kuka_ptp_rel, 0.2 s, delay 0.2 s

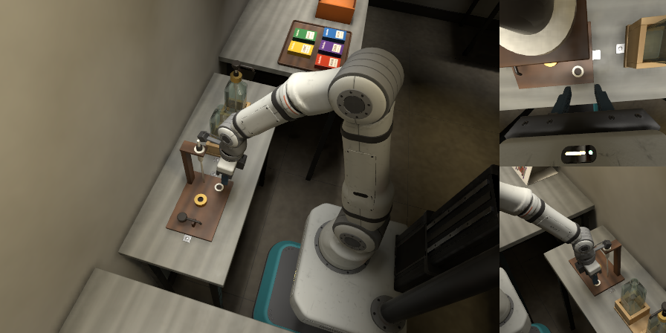R joints 16 13 130 3 31 -18, 447 -104 97, 10 0 -99, 0 -100 0, 44. Torso joints 404. Camera 269 402 948, 12 -54 -83, -96 -28 5

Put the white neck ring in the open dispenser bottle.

PTP_REL {A1 -0.29, A2 0.79, A3 -0.11, A4 0.02, A5 -0.66, A6 0.24}
